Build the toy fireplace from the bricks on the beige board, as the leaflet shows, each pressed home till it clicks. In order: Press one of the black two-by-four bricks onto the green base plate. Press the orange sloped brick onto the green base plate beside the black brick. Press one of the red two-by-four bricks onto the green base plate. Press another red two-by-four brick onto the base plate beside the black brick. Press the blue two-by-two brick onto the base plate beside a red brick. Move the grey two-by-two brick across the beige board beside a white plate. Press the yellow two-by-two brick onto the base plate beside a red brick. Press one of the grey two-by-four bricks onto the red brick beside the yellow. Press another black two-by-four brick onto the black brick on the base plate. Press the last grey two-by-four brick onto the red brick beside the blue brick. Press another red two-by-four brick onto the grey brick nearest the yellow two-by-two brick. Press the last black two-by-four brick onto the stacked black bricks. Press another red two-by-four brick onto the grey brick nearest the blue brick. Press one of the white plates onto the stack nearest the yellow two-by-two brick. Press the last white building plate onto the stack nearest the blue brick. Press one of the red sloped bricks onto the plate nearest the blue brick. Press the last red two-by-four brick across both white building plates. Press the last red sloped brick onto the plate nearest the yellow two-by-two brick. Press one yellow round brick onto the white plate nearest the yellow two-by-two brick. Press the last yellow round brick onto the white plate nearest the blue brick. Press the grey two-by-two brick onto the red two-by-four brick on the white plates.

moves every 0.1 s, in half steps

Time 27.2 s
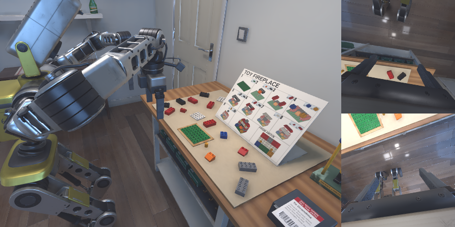C531 R486577389500600500536500407110e457535324 L448590472500600500464500593110e399548524

hold
B504500497
B516500489
B531499478
B544499469
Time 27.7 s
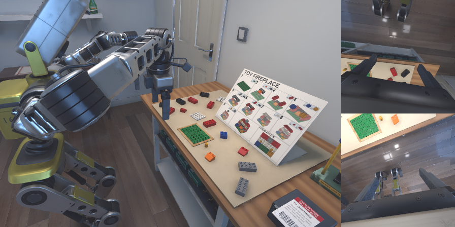C531 R493577386500600500532500405110e461535323 L459590472500600500468500595110e409548526

R504502499 B553498462
L502500499 B558498459
B559498459
B554498462
B545498468
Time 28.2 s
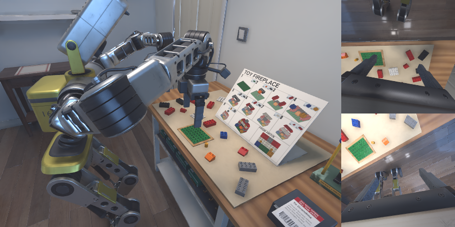C531 R518577377500600500517500402110e476535319 L497591467500600500483500598110e455548527

R497500499 B532499476
B517500487
R496498501 B504500493
B499500487
B499500472
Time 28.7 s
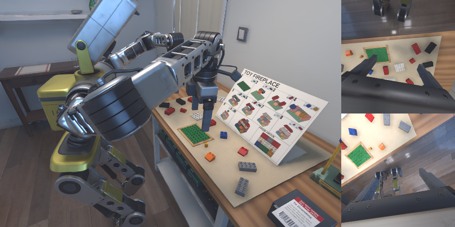C531 R521577372500600500511500401110e479535317 L505590463500600500489500599110e470548526

B500500457
R501502497 B500500444
L499500498 B500500435
B501500430
R499500498 B501500428
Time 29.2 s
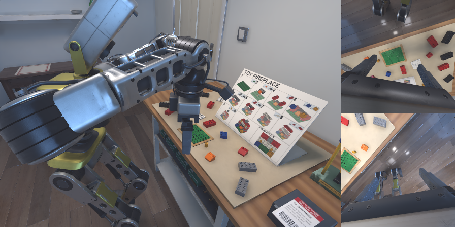C531 R508577349500600500489500401110e456535305 L513590441500600500511500599110e491548511

B500500428
B500500433
B500500441
B500500452
R501500502 B500500464
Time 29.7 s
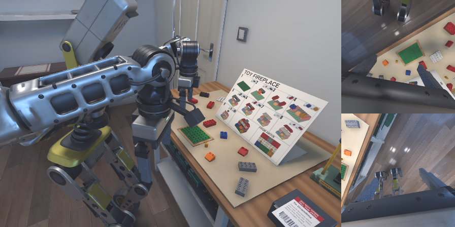C531 R491577330500600500467500406110e428535299 L516590418500600500533500594110e511548491

R501500502 B500500479
R503500503 L501500502
hold
hold
hold
hold
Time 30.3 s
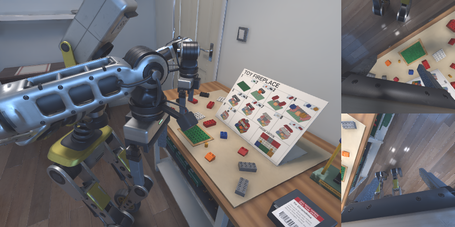C531 R489577328500600500465500406110e424535299 L516590416500600500535500594110e514548488

L516496530502478506460
L535492562502454512500
L551492586502434518500
L559494598501422523500
L562494606497416524500e465522574
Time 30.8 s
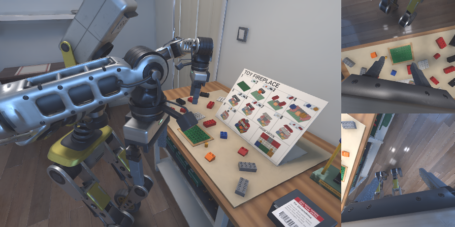C531 R489577328500600500465500406110e424535299 L526589433488599498490501600070e509551500

L564494605495416523500e462518569
L565494603492416520500
L566496600489416518500
L568498600486416515500
L571496601483418514500
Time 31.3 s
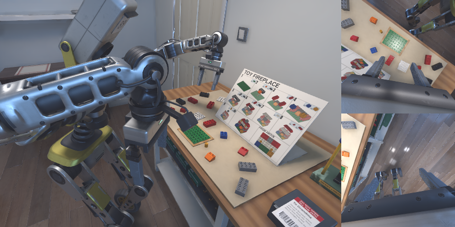C531 R489577328500600500465500406110e424535299 L543587461479594474422500563070e500558516

L574496600480418511500
L576498599479416507500
L577498601478416503500
L580498602479416499500
L582500604480416496500
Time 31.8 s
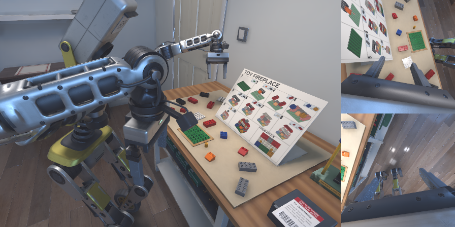C531 R489577328500600500465500406110e424535299 L564587489505585447401500490070e492562524

L585502607479416492500
L584502609481416487500
L581504608483418487500e477506514
L567510590487432487500
L551514567492450488500
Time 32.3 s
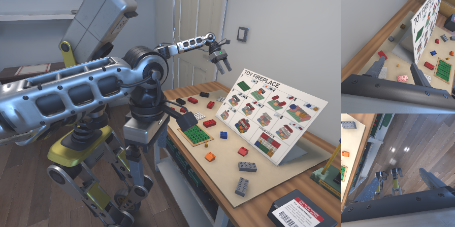C531 R489577328500600500465500406110e424535299 L584588517550573454433499425070e488565527

L530512534498474492500
L512504511501492496500
hold
hold
L467510494504494507478
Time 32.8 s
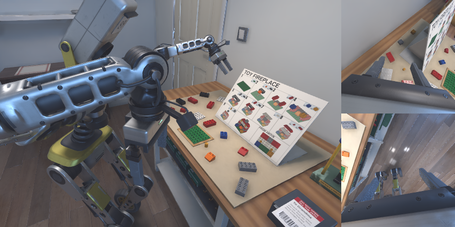C531 R489577328500600500465500406110e424535299 L588590521558571459443500418070e487566528

L427522490509488514500
L398534489513486519500
L382544488514484525500
L376548486515482527500
L371550485513482527500e418534520
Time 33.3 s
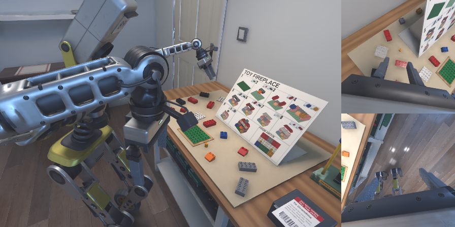C531 R489577328500600500465500406110e424535299 L561599518548584476455500411048e466573538

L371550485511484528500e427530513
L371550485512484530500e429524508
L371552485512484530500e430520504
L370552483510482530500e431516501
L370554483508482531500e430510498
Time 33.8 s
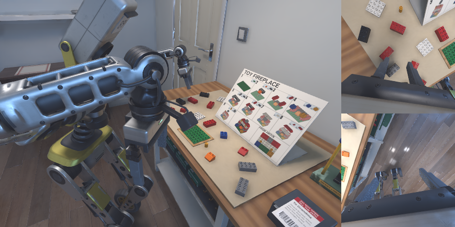C531 R489577328500600500465500406110e424535299 L531611515531595490468501405048e445580540

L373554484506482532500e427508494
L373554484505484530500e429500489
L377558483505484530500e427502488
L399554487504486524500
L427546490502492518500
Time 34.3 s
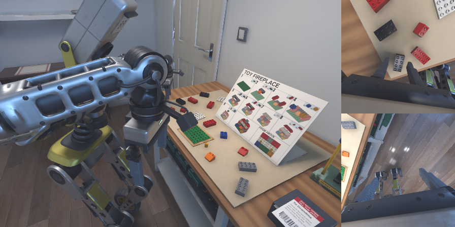C531 R489577328500600500465500406110e424535299 L496627510505600500485501401048e426581537

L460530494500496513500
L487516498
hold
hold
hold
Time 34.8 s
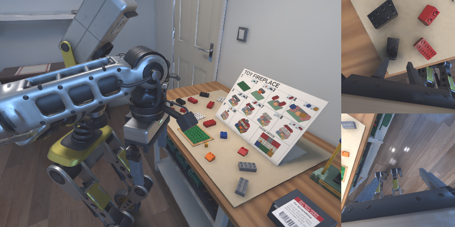C531 R489577328500600500465500406110e424535299 L490632509500600500487500401048e423580536

hold
hold
L511496507500498500500
L521490514500494500500
L526494517500492500500
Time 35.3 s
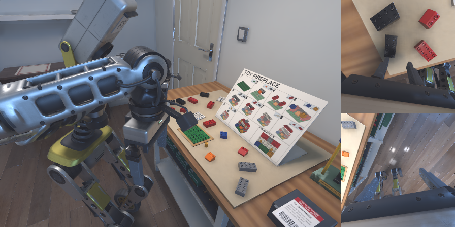C531 R489577328500600500465500406110e424535299 L493631511500600500489500401048e425580537

L524500515502494499500e521502506
L514506510e513504502
L506506504500498500500
hold
L500502500
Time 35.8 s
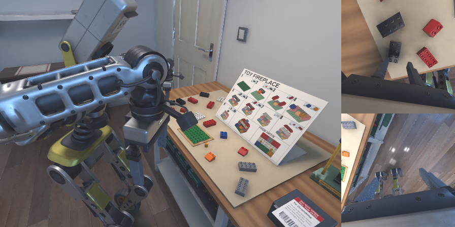C531 R489577328500600500465500406110e424535299 L496632513500600500492500400048e428580538

hold
hold
L514496512499494498500
L529494524499488498500
L525500519
L511506507
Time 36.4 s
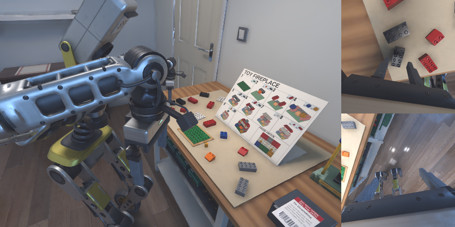C531 R489577328500600500465500406110e424535299 L500631516500600500498500400048e431580538

hold
hold
hold
L498528501e499506498
L498550501e497506499
